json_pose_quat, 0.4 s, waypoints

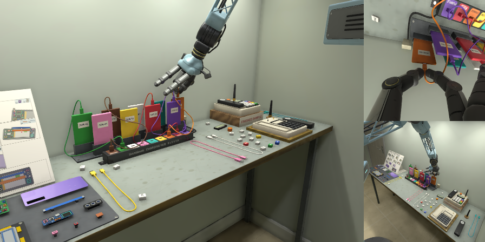R 799 495 1017, 29 42 -86, -72 69 8, 1, tips 0 -12 175, 30 126 156, 0 12 178, -30 129 153. Base. Camera -398 589 1231, 95 -9 -29, -9 -100 0
{"arm": {"position": [0.799, 0.495, 1.017], "rotation": [0.224, -0.370, 0.890, 0.141], "gripper": 0.001, "thumb": [0.000, -0.012, 0.175], "index": [0.030, 0.126, 0.156], "middle": [0.000, 0.012, 0.178], "ring": [-0.030, 0.129, 0.153]}, "base": [0.000, 0.000, 0.000]}

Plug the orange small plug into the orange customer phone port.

{"arm": {"position": [0.799, 0.495, 1.008], "rotation": [0.219, -0.371, 0.893, 0.131], "gripper": 0.000, "thumb": [0.000, -0.005, 0.173], "index": [0.030, 0.127, 0.155], "middle": [0.000, 0.003, 0.174], "ring": [-0.030, 0.128, 0.153]}}
